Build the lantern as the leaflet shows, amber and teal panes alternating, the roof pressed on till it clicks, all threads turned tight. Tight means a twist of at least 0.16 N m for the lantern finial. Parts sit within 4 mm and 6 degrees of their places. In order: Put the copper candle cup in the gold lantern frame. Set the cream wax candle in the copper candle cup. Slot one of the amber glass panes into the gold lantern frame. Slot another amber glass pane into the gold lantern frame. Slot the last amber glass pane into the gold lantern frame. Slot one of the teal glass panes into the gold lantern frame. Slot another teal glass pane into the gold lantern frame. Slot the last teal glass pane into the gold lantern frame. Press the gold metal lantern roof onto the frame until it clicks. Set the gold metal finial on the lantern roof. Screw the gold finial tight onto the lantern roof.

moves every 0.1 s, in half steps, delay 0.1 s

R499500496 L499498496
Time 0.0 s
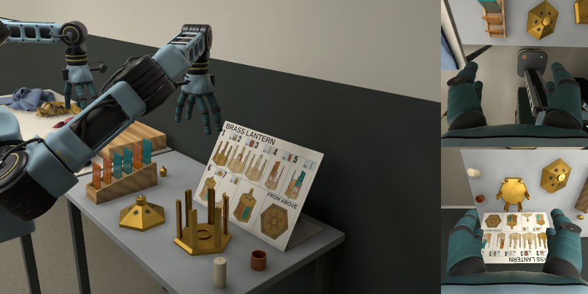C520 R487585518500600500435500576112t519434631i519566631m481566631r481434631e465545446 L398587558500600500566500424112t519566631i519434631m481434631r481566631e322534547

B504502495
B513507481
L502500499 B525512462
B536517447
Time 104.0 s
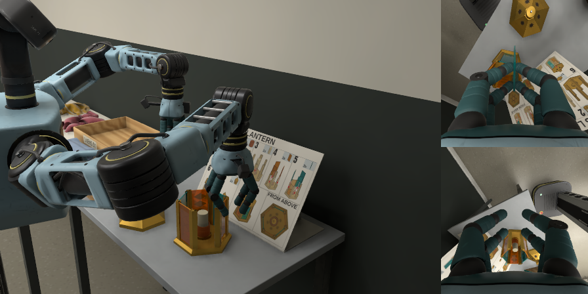C520 R509609448500600500403500475022t518481631i519520631m481519631r481481631e473563381 L471605530498600498511503599000t518507630i519493630m481493631r481507631e411553579

L594498374503456497500
L581508391503464497500
L565518414501474496500
L543526442501486496500
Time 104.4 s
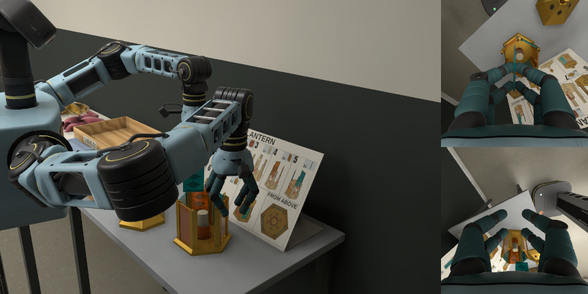C520 R509609448500600500403500475022t518481631i519520631m481519631r481481631e473563381 L487604510498600500488500599000t518507630i519493630m481493631r481507631e427551558

L525528468
L510522486
L503516497
L498510501
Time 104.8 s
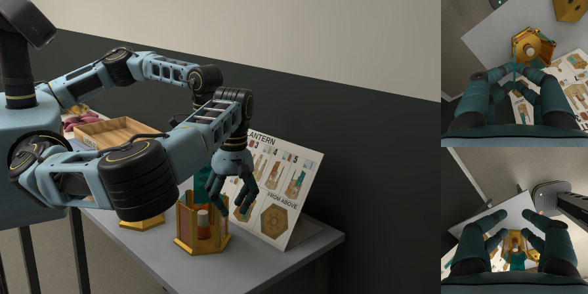C520 R509609448500600500403500475022t518481631i519520631m481519631r481481631e473563381 L493608503499600500482500598000t518507630i519493630m481493631r481507631e432554549

hold
hold
hold
hold
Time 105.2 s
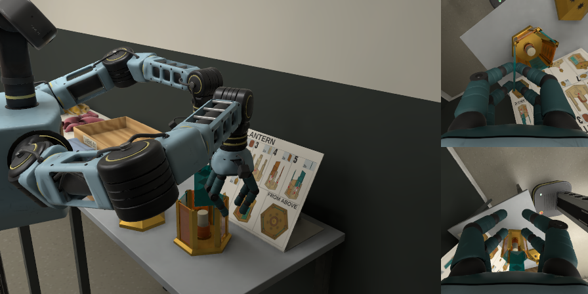C520 R509609448500600500403500475022t518481631i519520631m481519631r481481631e473563381 L493610503500600500482500598000t518507630i519493630m481493631r481507631e432554550

hold
hold
L495498504
hold
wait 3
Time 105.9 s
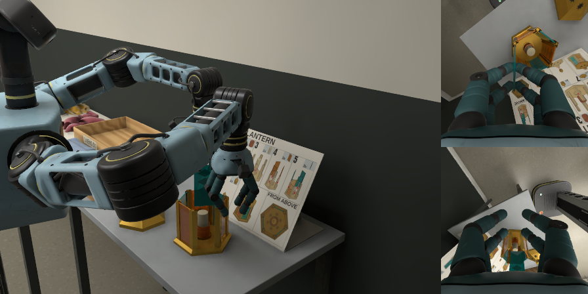C520 R508609448500600500403500475022t518481631i519520631m481519631r481481631e473563381 L493610503500600500482500598000t518507630i519493630m481493631r481507631e432554550

L498504501
L498508501499498498500
L498512501
L496514501
L496514501
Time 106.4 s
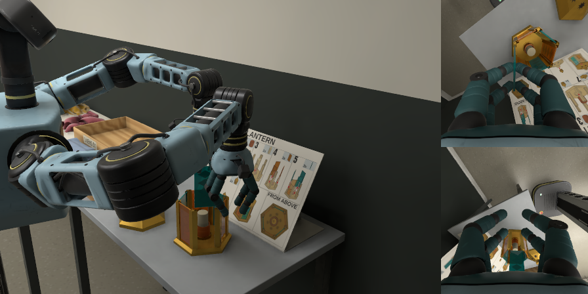C520 R509609448500600500403500475022t518481631i519520631m481519631r481481631e473563381 L493611503501600500482500598000t518507630i519493630m481493631r481507631e432554550

L496516501
L496514501
L496512501
L496508501
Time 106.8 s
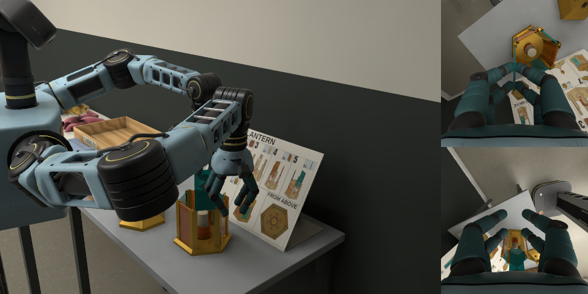C520 R509609448500600500403500475022t518481631i519520631m481519631r481481631e473563381 L493614503501600500481500598000t518507630i519493630m481493631r481507631e432555551

hold
hold
hold
hold
L497508503
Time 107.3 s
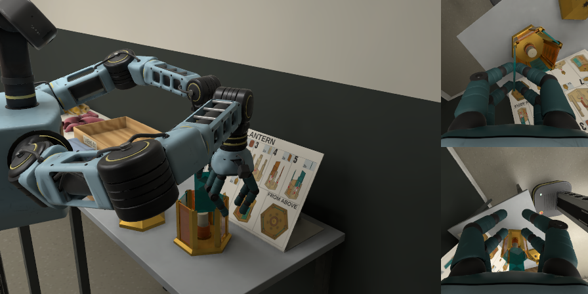C520 R509609448500600500403500475022t518481631i519520631m481519631r481481631e473563381 L493615503501600500481500598000t518507630i519493630m481493631r481507631e432556551

L497520503
L497542503
L498560501
L497580499
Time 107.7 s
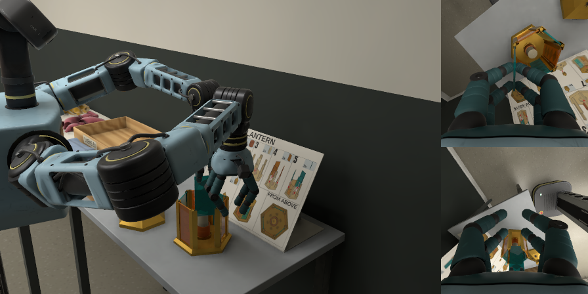C520 R508609448500600500403500475022t518481631i519520631m481519631r481481631e473563381 L493619503501600500481500598000t518507630i519493630m481493631r481507631e432557551

L496592499
L496594501
L496588501
L496572501
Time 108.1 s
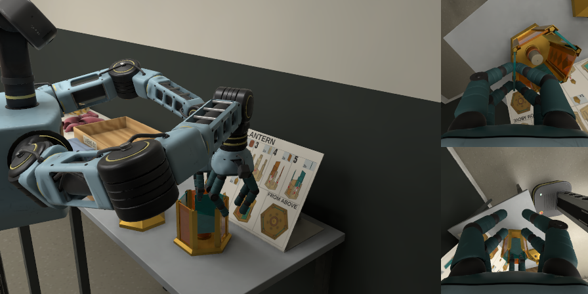C520 R509609448500600500403500475022t518481631i519520631m481519631r481481631e473563381 L493633503501600500481500598000t518507630i519493630m481493631r481507631e434563552

L496554501
L496536501
L496522501
hold
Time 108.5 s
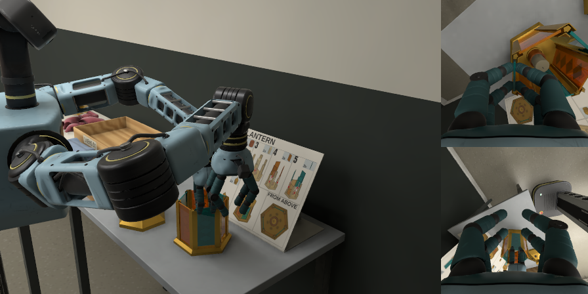C520 R508609448500600500403500475022t518481631i519520631m481519631r481481631e473563381 L493642503501600500481500598000t518507630i519493630m481493631r481507631e435568551

hold
hold
L498500501
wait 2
Rt500488500i500512500m500512500r500488500 Lt500495498i500508497m500510496r500490496
Rt500483500i500517500m500517500r500483500 Lt500499500i500499500m500499500r500499500
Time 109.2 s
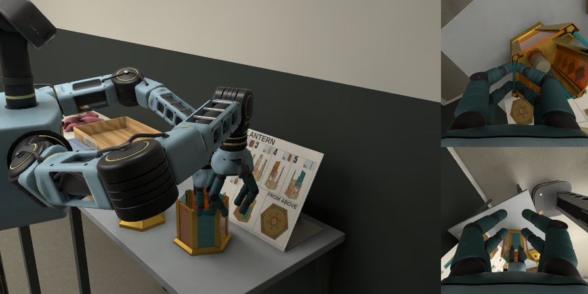C520 R508609448500600500403500475022t518481631i519520631m481519631r481481631e473563381 L493643503501600500481500598000t518507630i519493630m481493631r481507631e436568551

Lt500502500i500498500m500498500r500502500
Ri500508500 L496498501t500504500i500496500m500496500r500504500
L496488501t500506500i500495500m500494500r500507500
L496474501t500506500i500495500r500508499
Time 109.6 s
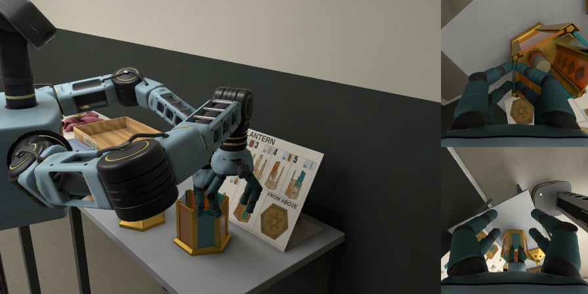C520 R508609448500600500403500475054t518465631i519535631m481535631r481465631e473563381 L493643503501600500481500598003t518509630i519490631m481490631r481509631e436568551

L493452505r500505500
L486440509t500501501r500502500
L465442527500506500500
L442452548500516500500
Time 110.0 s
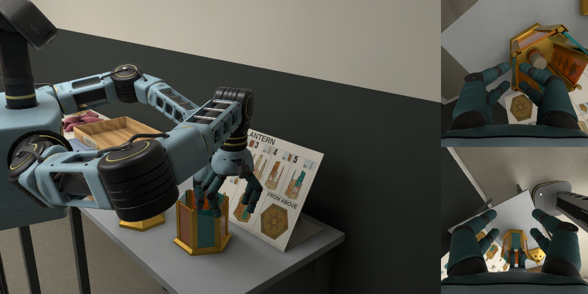C520 R509609448500600500403500475055t518464631i519536631m481536631r481464631e473563381 L492636504501600500481500598014t518515631i519485631m481485632r481516631e434564554

L412474577501532502500
L390494598501544502500t501500500
L375510609501552502500
L368520614501552502500
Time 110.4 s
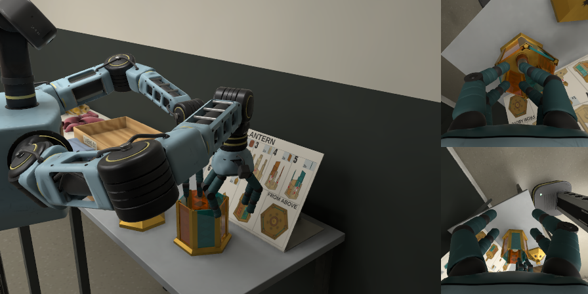C520 R509609448500600500403500475055t518464631i519536631m481536631r481464631e473563381 L481632513502600500495500600013t518515631i519485631m481484632r481516631e426560566

L366526614501552504500
L366530613501552504500e374512601
L369534609501554504500
L377536602501554504500
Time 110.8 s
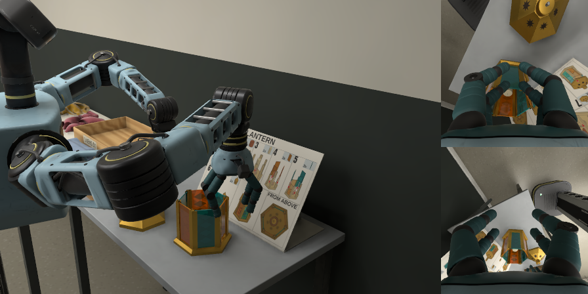C520 R508609448500600500403500475055t518464631i519536631m481536631r481464631e473563380 L461635531502600500523500597013t519515631i519485631m481484632r481516631e408561584

L395542587501544504500
L414544570501530504500
L442542546
L465536527
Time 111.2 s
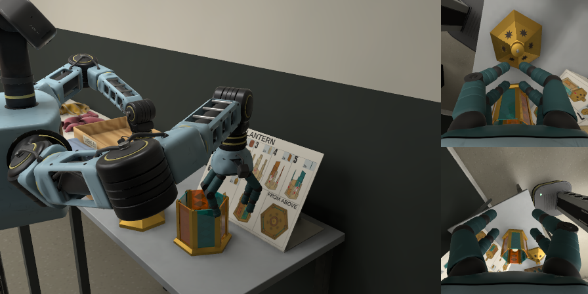C520 R508609448500600500403500475055t518464631i519536631m481536631r481464631e473563381 L444641546501600499546500589013t519515631i519485631m481484632r481516631e388566595

L483526512
L493518505
L496510501
L497506499
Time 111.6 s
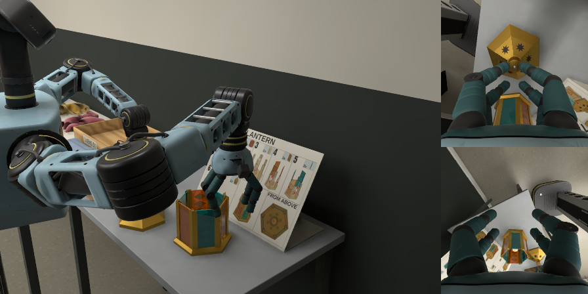C520 R508609448500600500403500475055t518464631i519536631m481536631r481464631e473563381 L439646549500600500549500587013t519515631i519485631m481484632r481516631e383569596

hold
hold
hold
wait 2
R496498501
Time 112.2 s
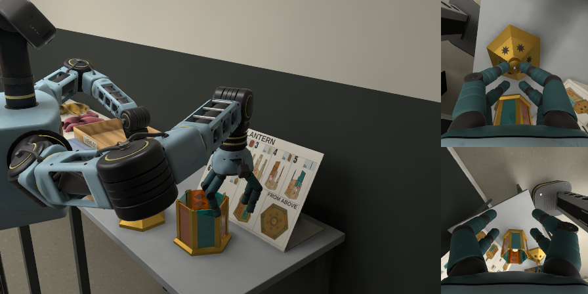C520 R508609448500600500403500475055t518464631i519536631m481536631r481464631e473563381 L439647549500600500549500587013t519515631i519485631m481484632r481516631e384569596

L499500498
hold
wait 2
L498506501t500506500i500494501m500495500r500505500
L498514501
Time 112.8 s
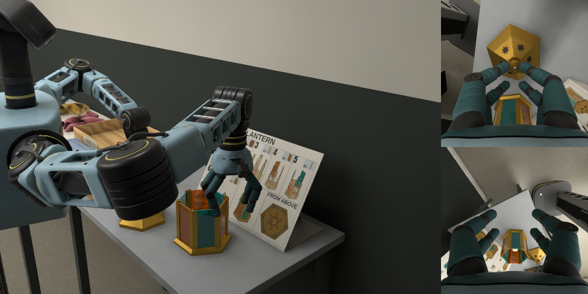C520 R508609448500600500403500475055t518464631i519536631m481536631r481464631e473563381 L440647549500600500549500587013t519515631i519485631m481484632r481516631e384569596

L498532501r500505500
L498546501e515510499
L498552501499500498500i500499500e515512499
L500548500
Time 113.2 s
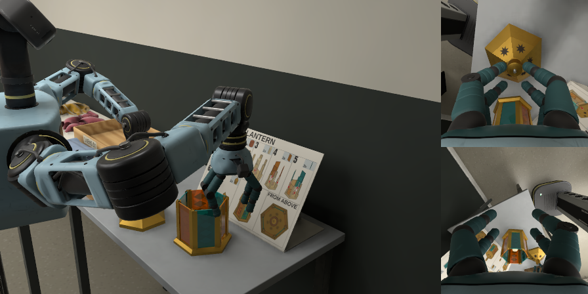C520 R508609448500600500403500475055t518464631i519536631m481536631r481464631e473563381 L440651549500600500549500587025t519520631i519480631m481480632r481521631e386570596

L498536501
L498526501
hold
L497508499
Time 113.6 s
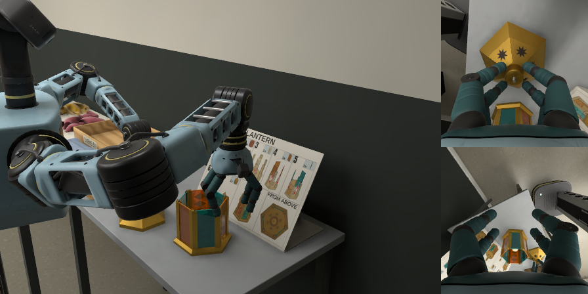C520 R508609448500600500403500475055t518464631i519536631m481536631r481464631e473562381 L440659549500600500549500587025t519520631i519479631m481480632r481521631e388572596

hold
hold
hold
Lt500494500i500506500m500506500r500495500
Le500506500
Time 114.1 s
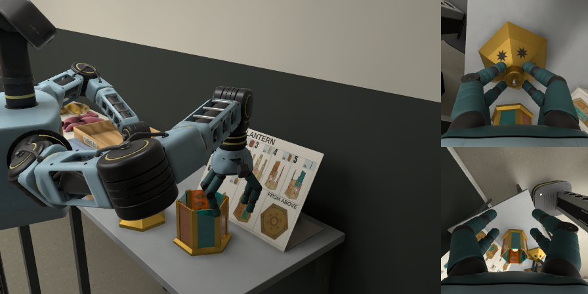C520 R508609448500600500403500475055t518464631i519536631m481536631r481464631e473563381 L440659549500600500549500587025t519520631i519479631m481480632r481521631e388573596

Lt500494500i500506500m500506500r500495500e498514501
Lt500494500i500506500m500506500r500495500
Lt500494500i500506500m500506500r500495500
Lt500500499i500506500m500506500r500495500
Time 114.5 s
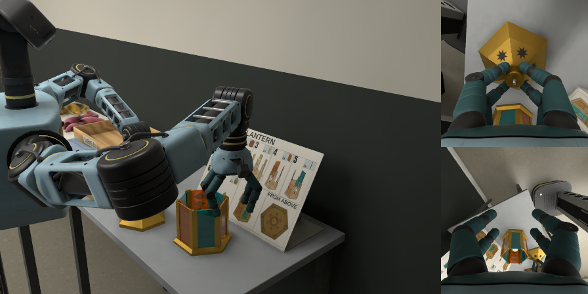C520 R508609448500600500403500475055t518464631i519536631m481536631r481464631e473563381 L440659549500600500549500587012t519514632i519486632m481486632r481516631e387574596

Li500501499m500507499r500495500
Lm500508499r500499500
Lt499490497i500513494m500512494r500489495
L498498501t499484494i500522490m500520489r500481490
